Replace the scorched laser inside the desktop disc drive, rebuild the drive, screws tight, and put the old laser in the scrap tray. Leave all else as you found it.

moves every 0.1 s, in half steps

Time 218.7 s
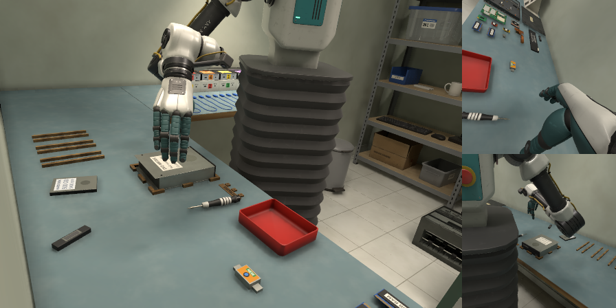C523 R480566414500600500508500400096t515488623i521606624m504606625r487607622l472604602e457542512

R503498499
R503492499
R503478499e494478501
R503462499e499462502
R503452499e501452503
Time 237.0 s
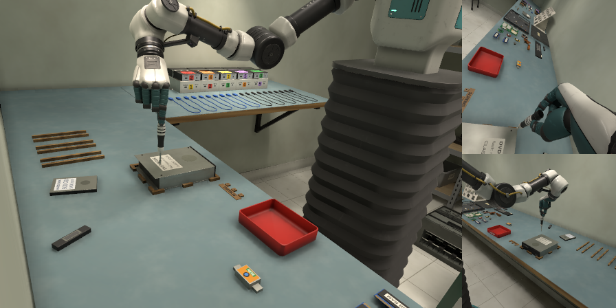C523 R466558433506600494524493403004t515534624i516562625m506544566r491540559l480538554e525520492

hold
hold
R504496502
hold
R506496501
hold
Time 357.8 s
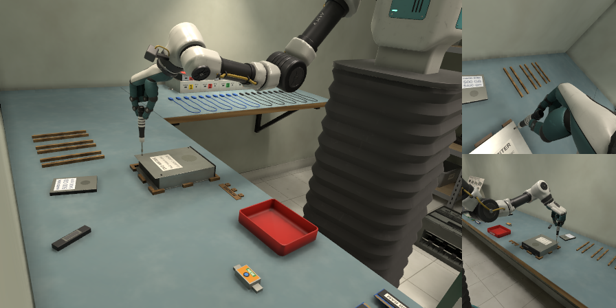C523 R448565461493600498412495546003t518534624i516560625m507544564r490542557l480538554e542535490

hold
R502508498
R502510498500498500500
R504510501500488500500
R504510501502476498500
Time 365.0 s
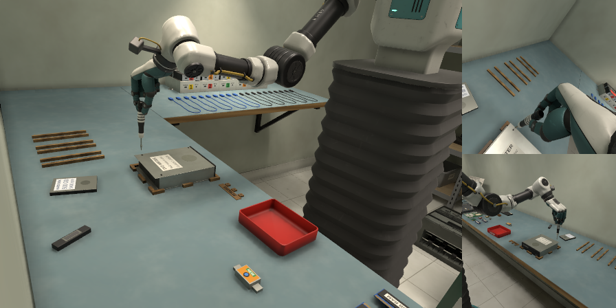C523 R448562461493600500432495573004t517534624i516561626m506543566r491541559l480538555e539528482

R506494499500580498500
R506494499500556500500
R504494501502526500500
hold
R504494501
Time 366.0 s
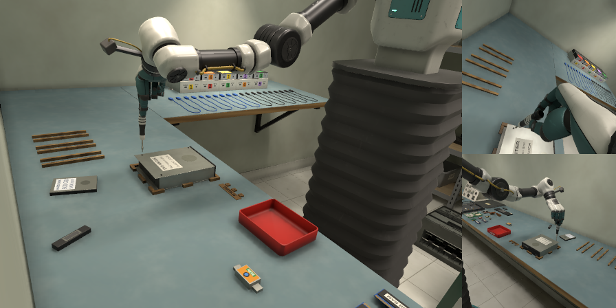C523 R449564460494600504467495594004t517534624i516561626m506543566r491541559l480538555e532516472

R502506498
hold
hold
R504492501
R504488501502500500500
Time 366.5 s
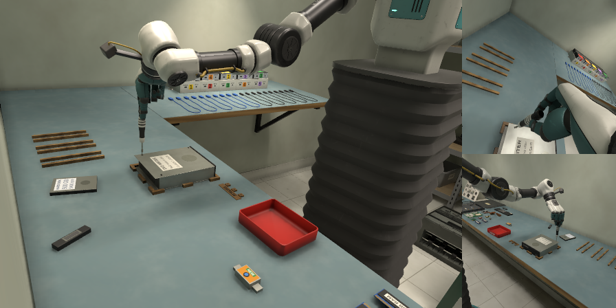C523 R449565460494600504467495594004t517534624i516561626m506543566r491541559l480538555e532516472

R502488502
R501492504
R503500504
R504506502
R504504501
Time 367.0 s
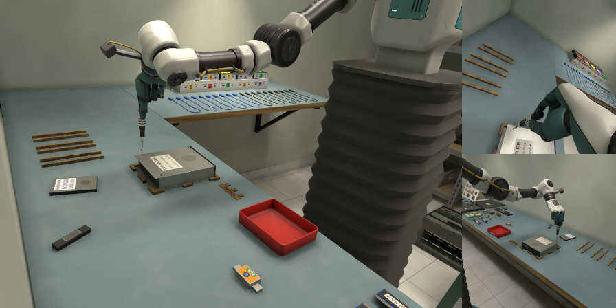C523 R449565461494600505467494594004t517534624i516561626m506543566r491541559l480538555e532516472

hold
hold
R502496500
R502492500
R502492498
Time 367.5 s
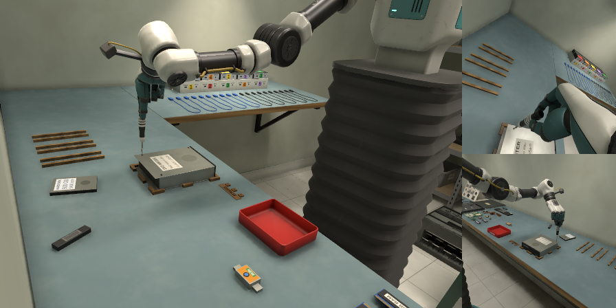C523 R449565461494600505467494594004t517534624i516561626m506543566r491541559l480538555e532515472

hold
R504498499
R504500499
R504500501
hold
hold
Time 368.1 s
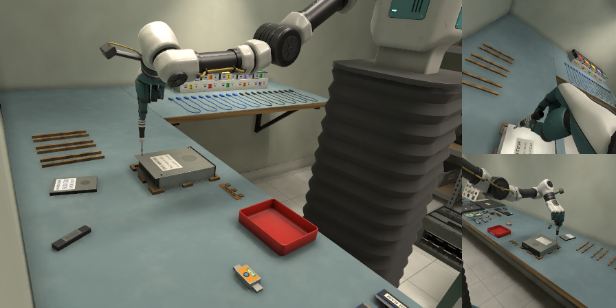C523 R449565460494600505467494594004t517534624i516561626m506543566r491541559l480538555e532515472

R502500500500472500500
R502500502500446500500
R505500507500434500500
R503500506500420500500
R501500504500402500500
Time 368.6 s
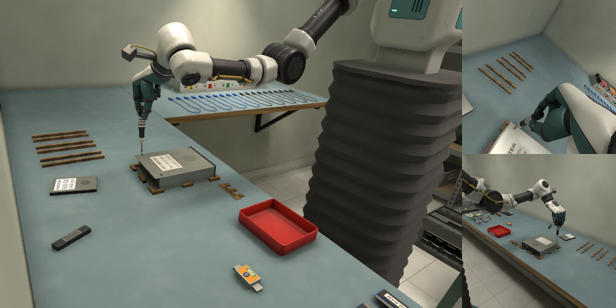C523 R449565461493600501429494570004t518534624i516561625m506543566r491541559l480538555e540529482

R499500504500388500500
R499500504500384500500
R498500502500388500500
R498500500498390500500
R498500500498396500500
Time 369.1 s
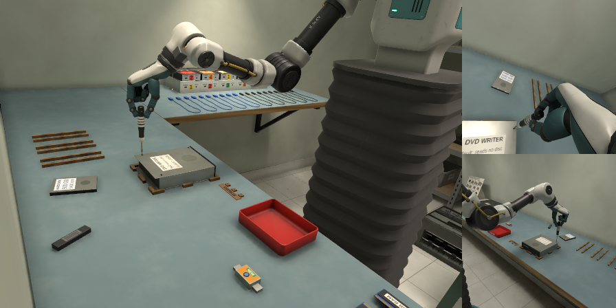C523 R448565461495600495403494477004t518534624i516561625m506543566r491541559l480538555e541537508

R498500500498400500500
R500500498498402500500
R501500496498404500500
R499500496500408500500
R499500496500418500500
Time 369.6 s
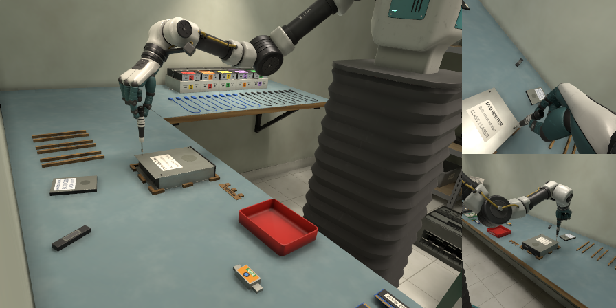C523 R447565461501600494454494411004t518534624i516561625m506543566r491541559l480538555e528526518

R501500496498432500500
R502500498498442500500
R502500498500448500500
R504496497500458498500
R506492497500476498500
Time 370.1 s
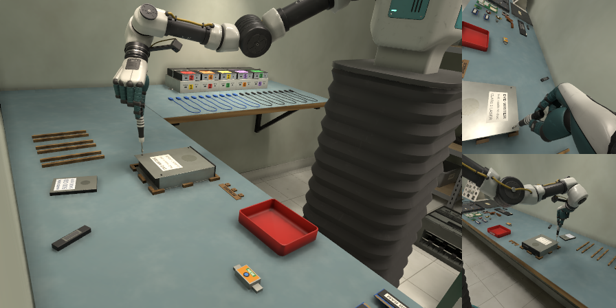C523 R446565460504600494504494400004t518534624i516561626m506543566r491541559l480538555e517512505

R506490501500502500500
R506490503500530500500
R505490505500548500500
R505488505500552500500
R506490503500560500500
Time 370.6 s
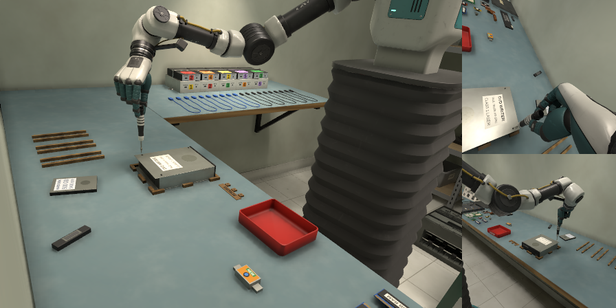C523 R446564461503600493479494402004t518534624i516561626m506543566r491541559l480538555e523521514

R506494501500574500500
R508496499500586500500
R508496499500590502500
R508496501500594502500
R506496501500598500500
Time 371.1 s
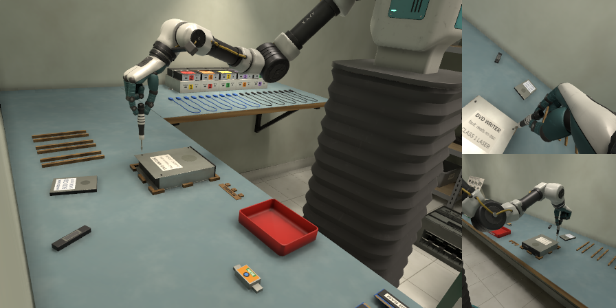C523 R447563461497600493418494443004t518534624i516561626m506543566r491541559l480538555e537534517

R506496499500602500500
R506496497500606500500
R508496497502610500500
R507496495502614498500
R507496495502616498500
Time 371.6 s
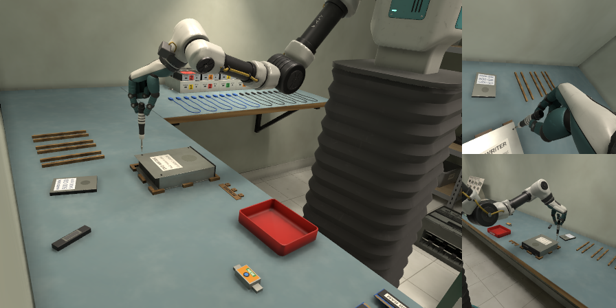C523 R448563461493600497407494536004t518534624i516561626m506543566r491541559l480538555e543536493

R507494495502608500500
R507494495502592500500
R505494495502580498500
R504494497500566498500
R504494499500540500500
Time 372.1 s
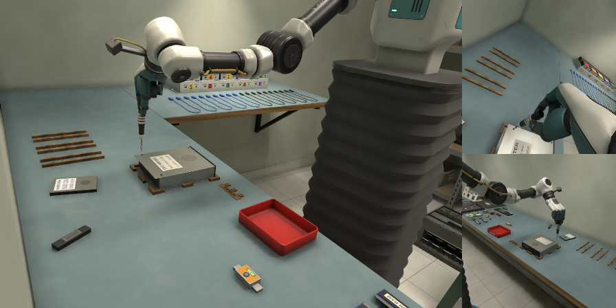C523 R449563460494600504461494592004t518534624i516561626m506543566r491541559l480538555e533518474

hold
hold
R504494501
hold
R504494501
hold
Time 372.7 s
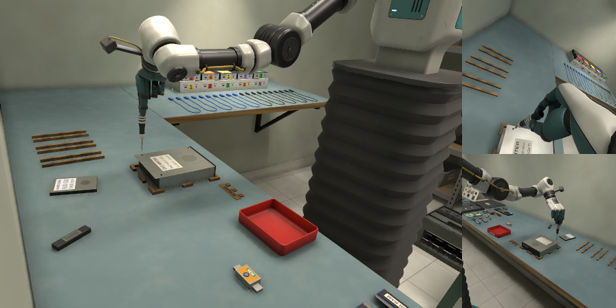C523 R449562460494600504467494594004t518534624i516561626m506543566r491541559l480538555e532516472

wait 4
R506494501
hold
R504496501
hold
hold
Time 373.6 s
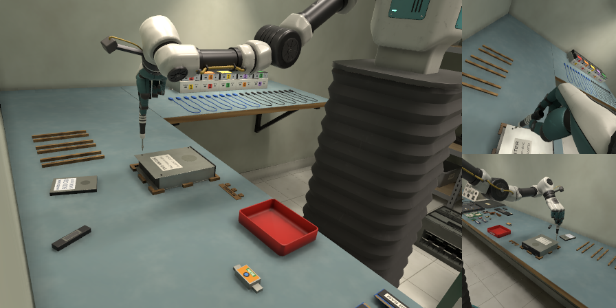C523 R449562460494600504467494594004t518534624i516561626m506543566r491541559l480538555e532516473

R502504502
R502512502502500500500
R502512500
R504504499
R504500501
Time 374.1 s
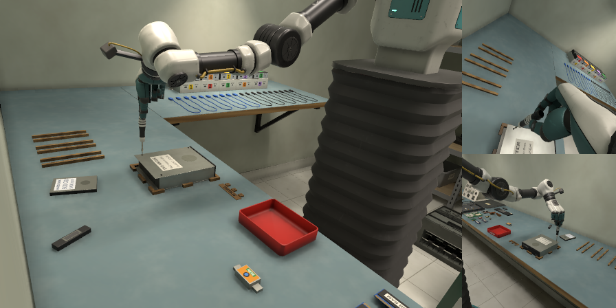C523 R449565461494600505467493594004t518534624i516561626m506543566r491541559l480538555e532516472

hold
hold
R504492501
R504486501
R502486498
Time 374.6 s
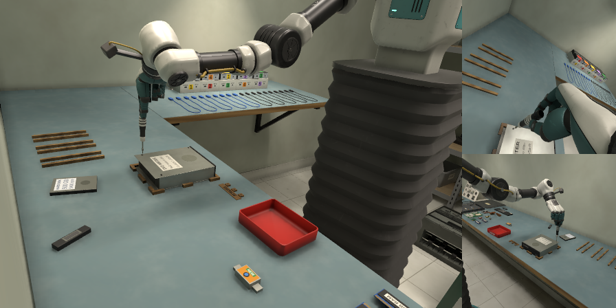C523 R449564461494600505467493594004t518534624i516561626m506543566r491541559l480538555e532516472

R502492496
R502500496
R502506498
R504504501
hold
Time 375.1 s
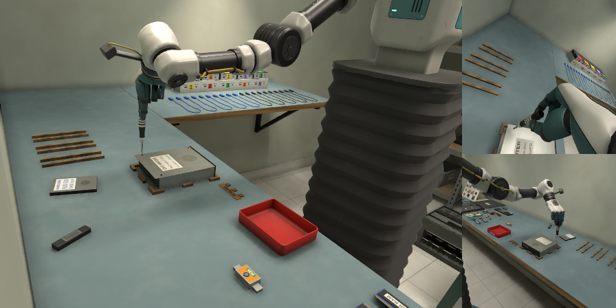C523 R449565460494600505467493594004t518534624i516561626m506543566r491541559l480538555e532515472

R504498501
hold
R502498500500496500500
R502498500500472500500
R501498504500448500500
R505498507500436500500
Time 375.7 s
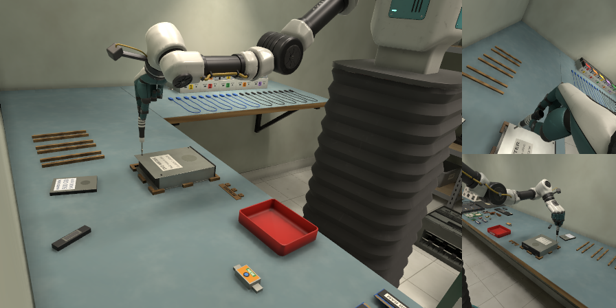C523 R449565460493600504450493586004t518534624i516561625m506543566r491541559l480538555e536522476

R503500506500420500500
R501500506500402500500
R499498504500388500500
R498498504500384500500
R498498502500388502500
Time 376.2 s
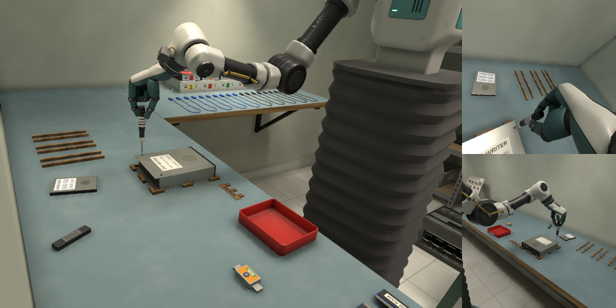C523 R448565461493600498401494516004t518534624i516561625m506543566r491541559l480538555e544537498

R498498500498396502500
R498498500498398500500
R498498500500402500500
R498498498500402500500
R497498496498406500500
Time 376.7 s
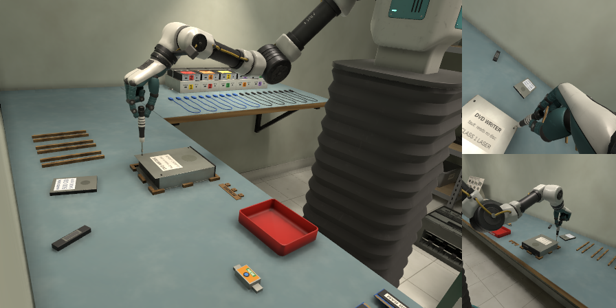C523 R447565461497600494427494432004t518534624i516561625m506543566r491541559l480538555e535532518

R496500498498408498500
R498498498498416498500
R501498496498430500500
R501498496498440500500
R500498498500446500500
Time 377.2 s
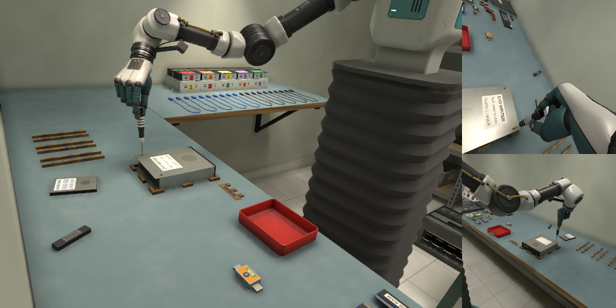C523 R446565460503600493488493401004t518534624i516561626m506543566r491541559l480538555e521518511

R504496499500458500500
R506490497500478500500
R504488501500502502500
R503488504502530502500
R505490507502548500500
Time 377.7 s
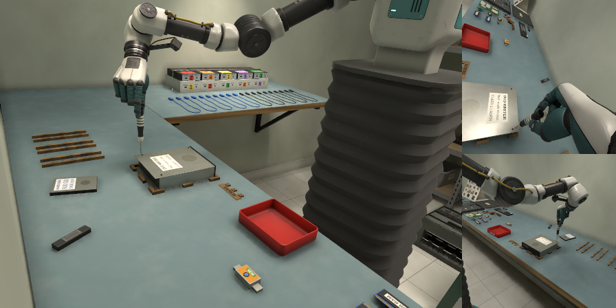C523 R446564460504600494498494400004t518534624i516561626m506543566r491541559l480538555e519515509

R508490503500554500500
R506492501498562500500
R506494501500576500500
R506494501500586500500
R508494499500592502500
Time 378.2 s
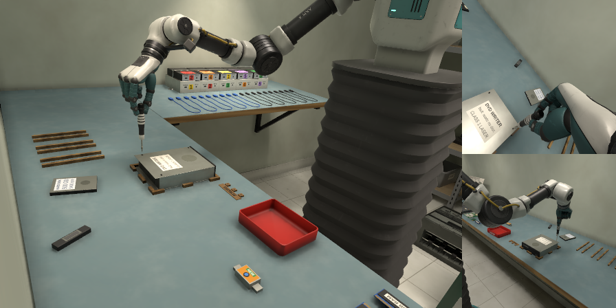C523 R447563461500600493440494420004t518534624i516561626m506543566r491541559l480538555e531529520

R508496499500594502500
R508496499500598500500
R506496499500600500500
R506496499500602500500
R506496497502608500500
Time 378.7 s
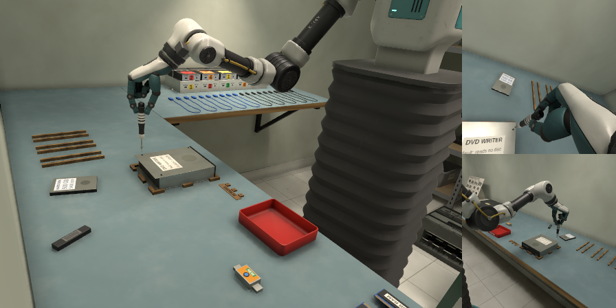C523 R448563461494600495400493495004t518534624i516561626m506543566r491541559l480538555e543538505

R506496497502614500500
R507496493502616500500
R507496493502608498500
R507494495502594498500
R504494497502580498500
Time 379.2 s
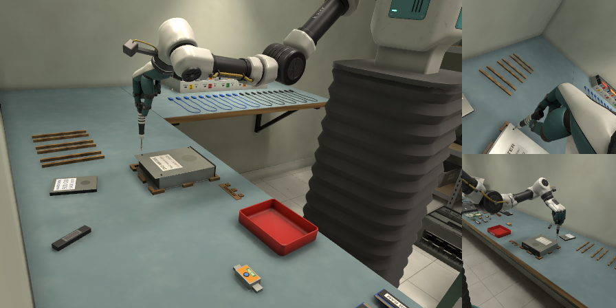C523 R449563461492600502440494579004t518534624i516561626m506543566r491541559l480538555e538526479

R504494497502566500500
R504492499500540500500
R506494501
hold
hold
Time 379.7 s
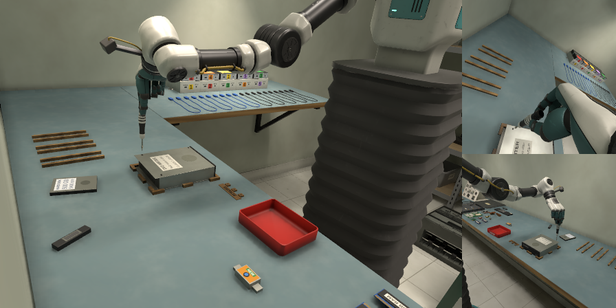C523 R449562460494600505467494594004t518534624i516561626m506543566r491541559l480538555e532516472

R504504501
R502512500
R502512500
R502504500
R504500501
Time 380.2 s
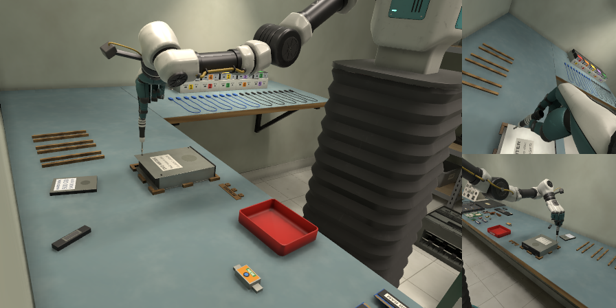C523 R449565460494600505467494594004t518534624i516561626m506543566r491541559l480538555e532516472

hold
hold
hold
R502498500500472500500
R502498502500446500500
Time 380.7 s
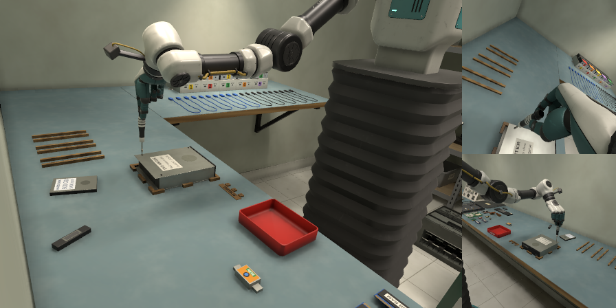C523 R449565460493600504455494589004t518534624i516561625m506543566r491541559l480538555e534518474

R503498506500434500500
R503500506500420500500
R501500506500402500500
R499500504500390502500
R498500504500384502500
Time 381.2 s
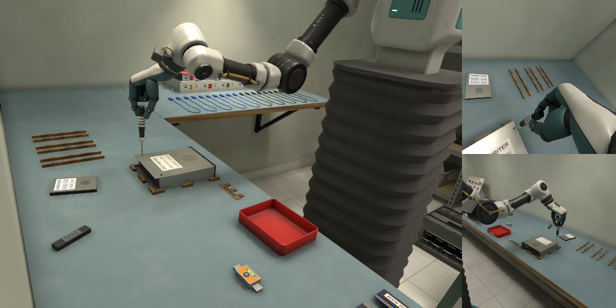C523 R448565461493600498404493527004t518534624i516561625m506543566r491541559l480538555e543536493

R498498502500388500500
R498498500500392500500
R498500500500398500500
R498498498498400500500
R498498498498404500500
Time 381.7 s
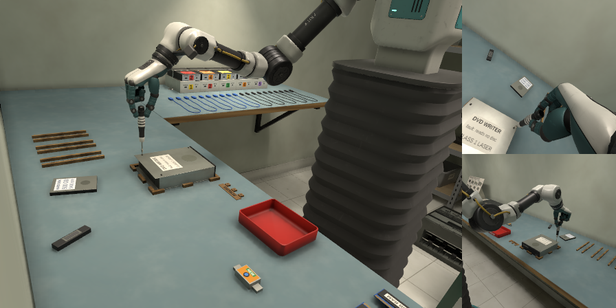C523 R447565461497600493421494439004t518534624i516561625m506543566r491541559l480538555e537534516

R498498498498406500500
R498500498498406500500
R499500496498414500500
R501498496498430500500
R502498496500442500500
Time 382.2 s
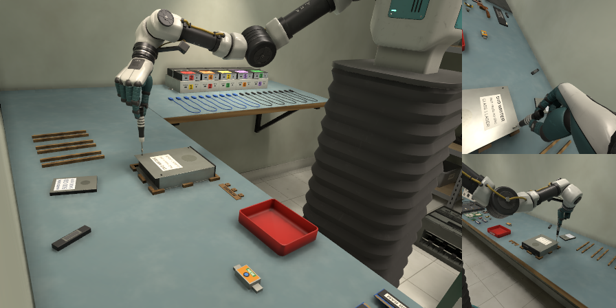C523 R446565461502600493483493402004t518534624i516561625m506543566r491541559l480538555e523521514

R502498496500446500500
R504496497500456500500
R504492497
R504490501500504500500
R503488504500530500500
